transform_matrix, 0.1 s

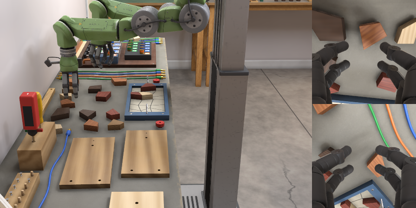R 421 -154 98, 2 0 -100, -56 -83 -1, 38, tips 19 -27 147, 18 27 146, -18 27 146, -18 -27 146. L 514 115 69, 0 1 -100, 12 -99 -1, 50, tips 18 33 147, 18 -33 147, -18 -33 147, -18 33 147. Base. Camera 203 1651 679, -1 -92 -40, -100 1 0
right matrix: 0.827 -0.561 0.023 0.421 -0.561 -0.828 0.001 -0.154 0.018 -0.013 -1.000 0.098; gripper: 0.038; thumb: 0.019 -0.027 0.147; index: 0.018 0.027 0.146; middle: -0.018 0.027 0.146; ring: -0.018 -0.027 0.146
left matrix: 0.993 0.120 -0.002 0.514 0.120 -0.993 0.009 0.115 -0.001 -0.009 -1.000 0.069; gripper: 0.050; thumb: 0.018 0.033 0.147; index: 0.018 -0.033 0.147; middle: -0.018 -0.033 0.147; ring: -0.018 0.033 0.147
base: 0.000 0.000 0.000

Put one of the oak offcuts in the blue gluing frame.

right matrix: 0.764 -0.644 0.026 0.450 -0.644 -0.765 -0.013 -0.206 0.028 -0.006 -1.000 0.108; index: 0.018 0.027 0.147; ring: -0.018 -0.028 0.146
left matrix: 1.000 0.007 0.002 0.530 0.007 -1.000 -0.003 0.056 0.002 0.003 -1.000 0.068; index: 0.018 -0.032 0.147; middle: -0.018 -0.032 0.147; ring: -0.018 0.032 0.147
